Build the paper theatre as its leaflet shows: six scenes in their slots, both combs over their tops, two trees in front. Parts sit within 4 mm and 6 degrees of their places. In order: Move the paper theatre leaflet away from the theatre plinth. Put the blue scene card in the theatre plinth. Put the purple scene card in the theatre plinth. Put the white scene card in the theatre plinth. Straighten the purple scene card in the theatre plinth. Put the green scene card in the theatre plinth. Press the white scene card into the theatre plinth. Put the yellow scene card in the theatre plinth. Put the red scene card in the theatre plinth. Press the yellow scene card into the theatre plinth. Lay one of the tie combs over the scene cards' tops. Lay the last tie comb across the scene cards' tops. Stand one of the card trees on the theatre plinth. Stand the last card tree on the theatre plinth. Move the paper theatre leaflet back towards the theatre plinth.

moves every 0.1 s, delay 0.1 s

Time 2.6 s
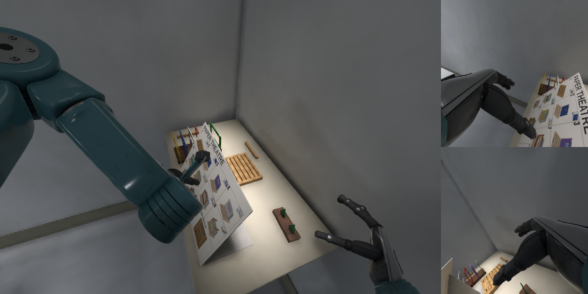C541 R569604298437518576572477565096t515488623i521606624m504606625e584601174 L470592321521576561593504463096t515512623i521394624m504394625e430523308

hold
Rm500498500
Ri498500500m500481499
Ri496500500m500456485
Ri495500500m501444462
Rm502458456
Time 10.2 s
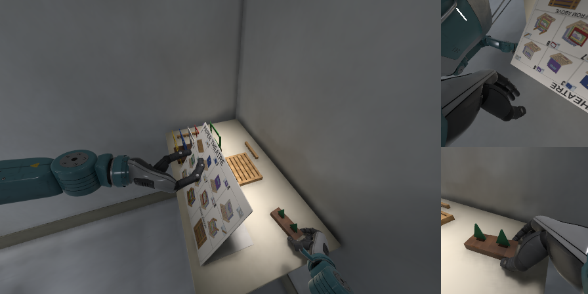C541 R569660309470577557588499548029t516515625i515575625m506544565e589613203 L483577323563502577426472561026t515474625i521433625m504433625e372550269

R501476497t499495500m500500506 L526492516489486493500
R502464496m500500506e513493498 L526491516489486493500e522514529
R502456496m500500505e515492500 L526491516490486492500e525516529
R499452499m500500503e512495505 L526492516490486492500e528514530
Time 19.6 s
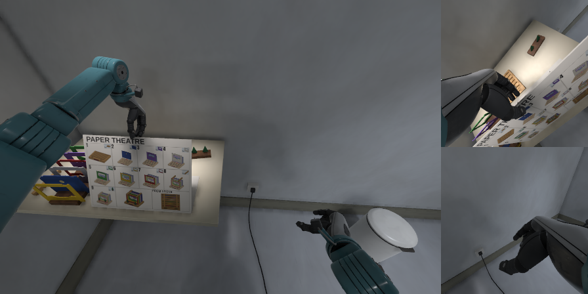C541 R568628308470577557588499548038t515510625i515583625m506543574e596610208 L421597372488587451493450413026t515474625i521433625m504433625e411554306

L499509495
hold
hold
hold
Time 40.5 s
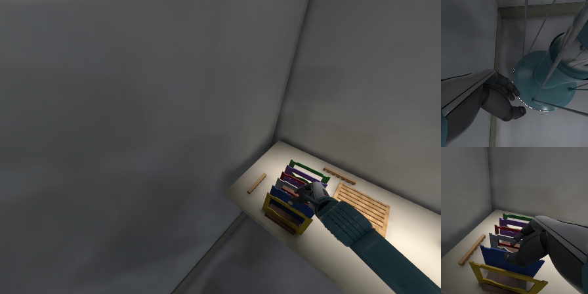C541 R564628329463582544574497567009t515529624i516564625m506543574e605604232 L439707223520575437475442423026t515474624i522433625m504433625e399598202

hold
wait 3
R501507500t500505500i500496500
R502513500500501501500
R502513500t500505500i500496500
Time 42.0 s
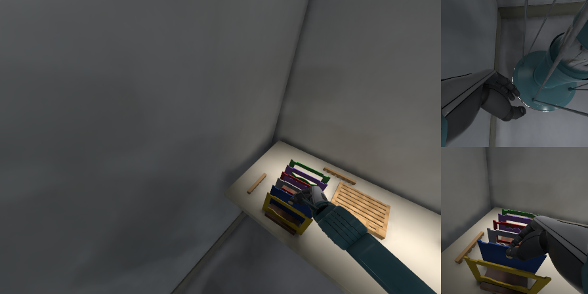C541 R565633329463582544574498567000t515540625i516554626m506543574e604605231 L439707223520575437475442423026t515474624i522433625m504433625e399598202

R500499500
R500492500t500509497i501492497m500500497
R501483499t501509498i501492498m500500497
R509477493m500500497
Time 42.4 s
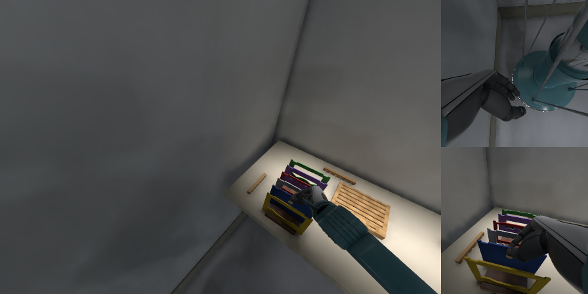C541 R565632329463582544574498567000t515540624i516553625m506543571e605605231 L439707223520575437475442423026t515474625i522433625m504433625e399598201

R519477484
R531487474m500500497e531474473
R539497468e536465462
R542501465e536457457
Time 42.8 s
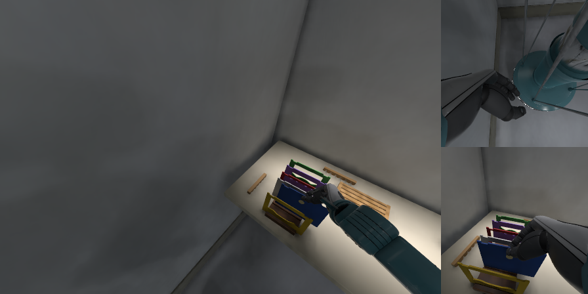C541 R572624323463582544575498567000t515540625i516554626m506544568e613598225 L439707223520575437475442423026t515474624i522433625m504433625e399598201

R542502465m500501498e533449459
R543502470e529443467
R544501477e526435480
R545499493499501499500e520442499
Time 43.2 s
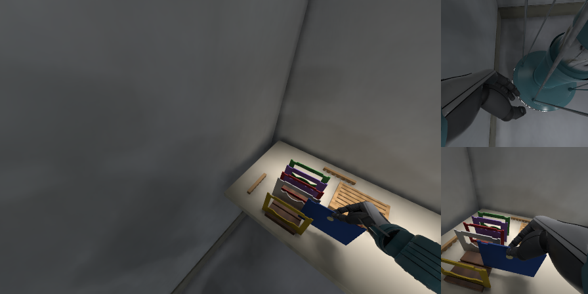C541 R591625309463582544574498567000t515540625i516554626m506544565e627577208 L439707223520575437475442423026t515474625i522433625m504433625e399598202

R546498510498501498500
R547497524498501498500
R546496531498501498500
R544496534498502498500
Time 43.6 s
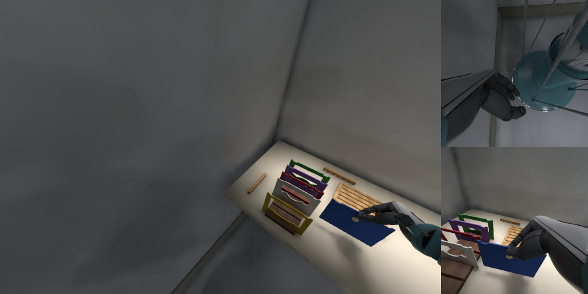C541 R610624311464583543575498566000t515540625i516554626m506545565e633560210 L439707223520575437475442423026t515474624i522433625m504433625e399598201

R542496535498502498500
R541496535499501498500
R541496535499501498500
R542496535499502498500
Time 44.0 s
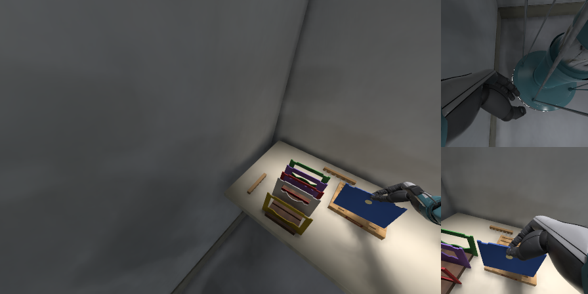C541 R629622326467585541576498565000t515540625i516554626m506545565e632568218 L439707223520575437475442423026t515474625i522433625m504433625e399598201

R542496535498502497500
R541498535
R537500534499501498500
R524506527499501498500
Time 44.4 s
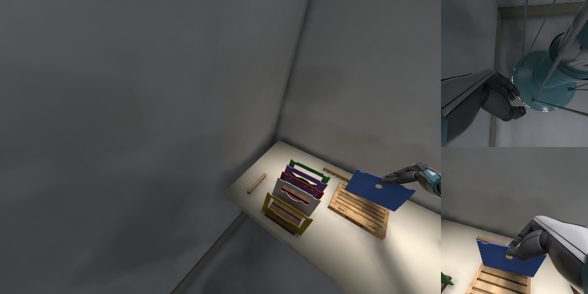C541 R648621343470587540577497564000t515540625i516554626m506545565e626576239 L439707223520575437475442423026t515474624i522433625m504433625e399598202

R510513518
R502512509
hold
hold
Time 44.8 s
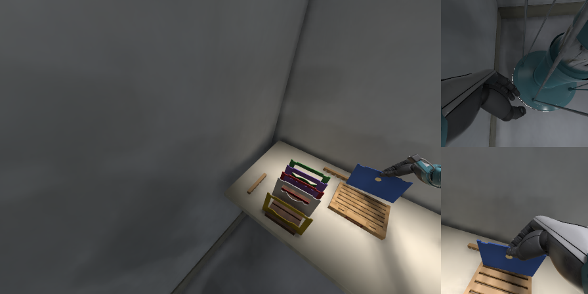C541 R653624349471587539577497563000t515540625i516554626m506545565e622577247 L439707223520575437475442423026t515474624i522433625m504433625e399598201

hold
hold
R500501500
hold
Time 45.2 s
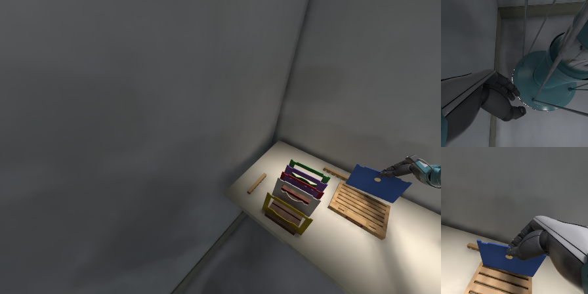C541 R653624349472587539577497563000t515540625i516554626m506545565e622577247 L439707223520575437475442423026t515474624i522433625m504433625e399598201

hold
hold
hold
hold
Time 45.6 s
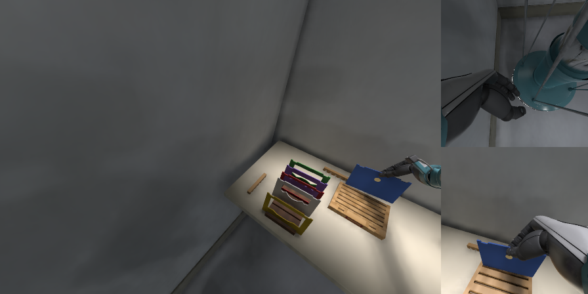C541 R653625349472587540577497563000t515540625i516554626m506545565e622578247 L439707223520575437475442423026t515474625i522433625m504433625e399598202

R501500500
hold
R501499500
hold
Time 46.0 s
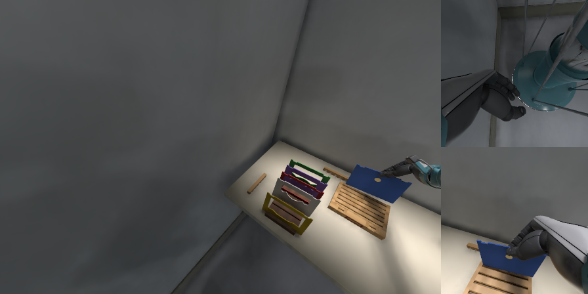C541 R653625349472587539577497563000t515540625i516554626m506545565e622578247 L439707223520575437475442423026t515474624i522433625m504433625e399598201

hold
R499504500500501499500
R498508501500502498500
R497510501
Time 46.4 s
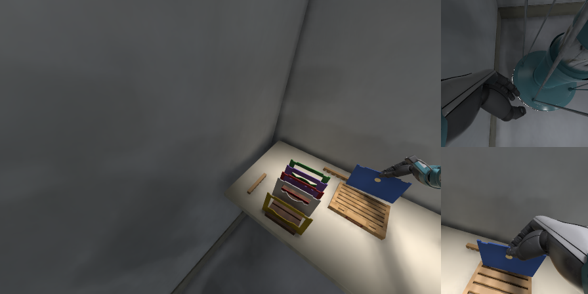C541 R653626350473588540578496562000t515540625i516554626m506545565e621578247 L439707223520575437475442423026t515474625i522433625m504433625e399598202

R498510501
R499510501501501501500
R499508501502501502500
R501508498503500504500
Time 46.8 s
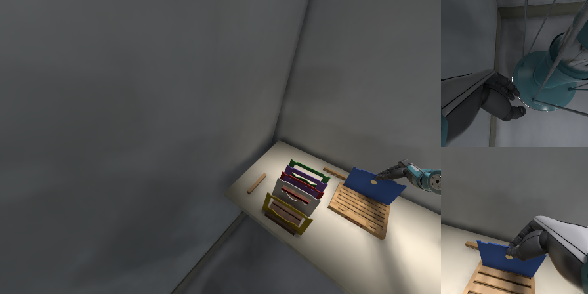C541 R652630350473587541579496561000t515540625i516554626m506545565e620580248 L439707223520575437475442423026t515474624i522433625m504433625e399598201

R504507496504500504500
R505507495504500504500
R505506496503500503500
R503504498
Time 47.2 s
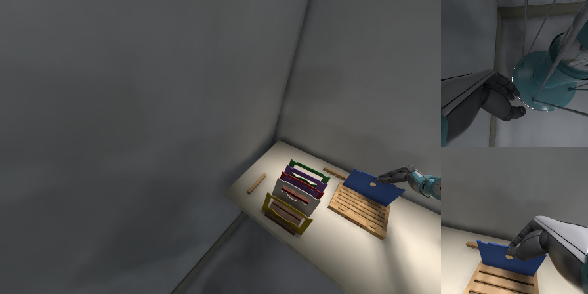C541 R654633348468583546579497561000t515540625i516554626m506545565e620581247 L439707223520575437475442423026t515474624i522433625m504433625e399598202

hold
hold
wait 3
R499500500t502507498m500500499
hold
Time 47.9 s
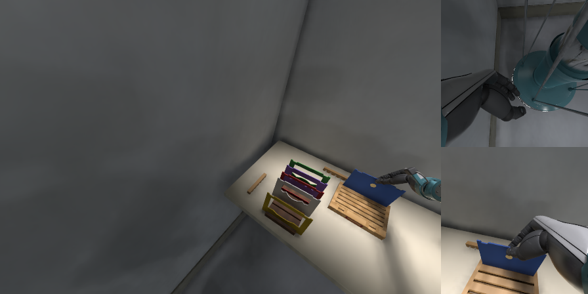C541 R654633348468583546579497561000t515540625i516554626m506545565e620582247 L439707223520575437475442423026t515474625i522433625m504433625e399598201

R499500500
hold
hold
Rt501506498i501494498
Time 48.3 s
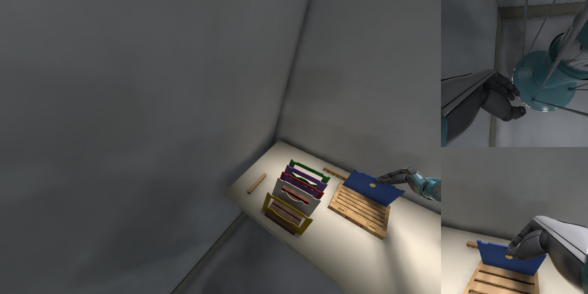C541 R654633348468583546579497561000t515540625i516553626m506545564e620582247 L439707223520575437475442423026t515474624i522433625m504433625e399598202

Rt500502499i500498499
Rt500499500i500501500
Rt500499500i500501500
Rt500498500i500502500
Rt501497500i500502500
Rt500495500i499506500m500500502
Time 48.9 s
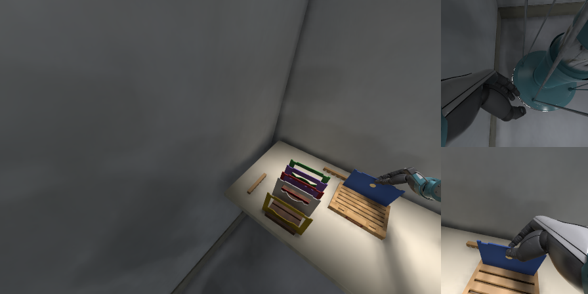C541 R654633348468583546579497561000t515538625i516555626m506545564e620582247 L439707223520575437475442423026t515474624i522433625m504433625e399598202

Rt500491500i499509500m500498504
Rt500493500m500498505
Rm500498504
Rm500499504
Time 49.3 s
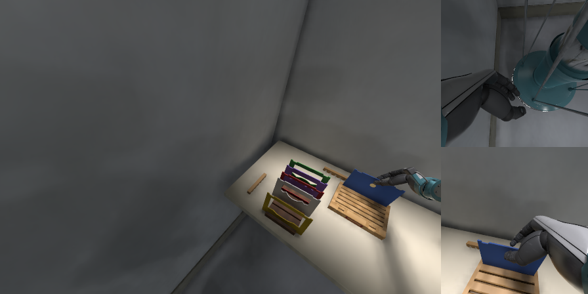C541 R654633348468583546579497561008t515530625i515564626m506543569e620582246 L439707223520575437475442423026t515474624i522433625m504433625e399598202

Rm500500502
Rm500500502
Ri500500499m500501502
hold
Rm500501502
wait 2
R500498499
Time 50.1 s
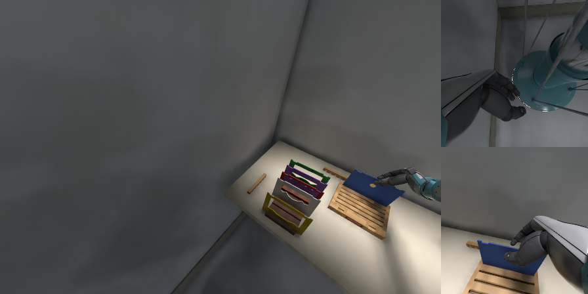C541 R654633348468583546579497561010t515529625i515565625m507543574e620582246 L439707223520575437475442423026t515474625i522433625m504433625e399598202

R499494499
R498489499
R494481500
R487477501500499501500
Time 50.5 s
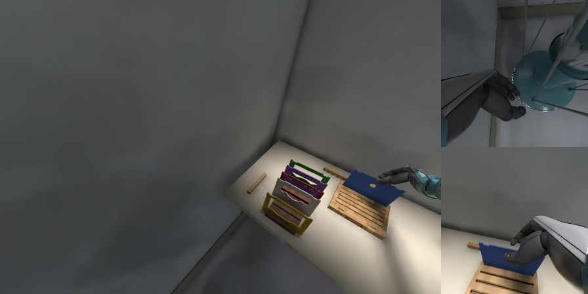C541 R652628348468583546579497561010t515529625i515565625m507543574e621580244 L439707223520575437475442423026t515474625i522433625m504433625e399598201

R470484503
R454494505501498501500
R445500506501498501500e498508492
R444501506501498501500
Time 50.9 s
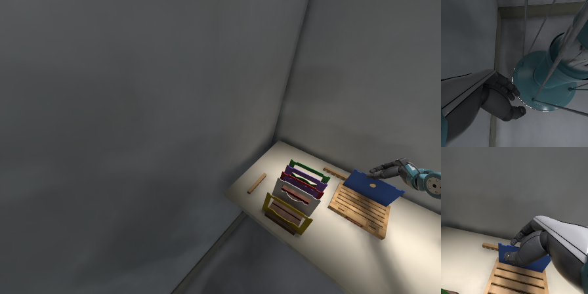C541 R638624350466582546578497562010t515529625i515565625m507543574e623581241 L439707223520575437475442423026t515474624i522433625m504433625e399598202

R444501505501498502500
R445501506501498502500
R445501506501498501500
R444501506500498501500
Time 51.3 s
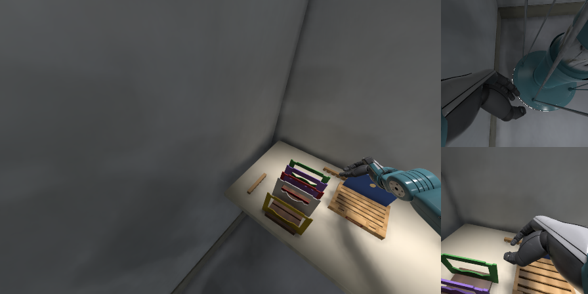C541 R615625352464581546577497564010t515529625i515565625m507543574e619586240 L439707223520575437475442423026t515474624i522433625m504433625e399598202

R445501506500498502500e484515510
R447502506501498502500e483514511
R457507504501498501500
R470511503
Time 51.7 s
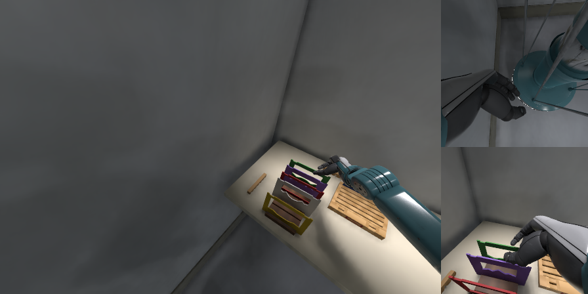C541 R592625354461580546575498566010t515529625i515565625m507543574e612593244 L439707223520575437475442423026t515474624i522433625m504433625e399598201

R484508501
R495503500
hold
hold
hold
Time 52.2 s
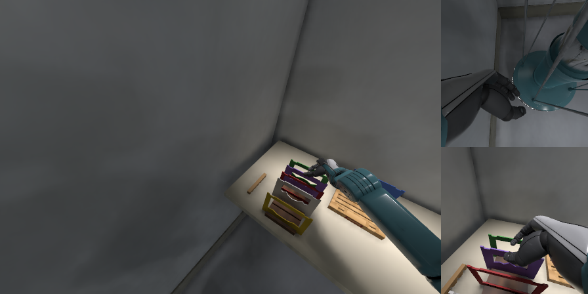C541 R586628355461580546574498567010t515529625i515565625m507543574e608597246 L439707223520575437475442423026t515474624i522433625m504433625e399598201

hold
hold
hold
R501500500
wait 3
R501508502500499500500t500506499i500496500
R501515503
R501515502t500506500
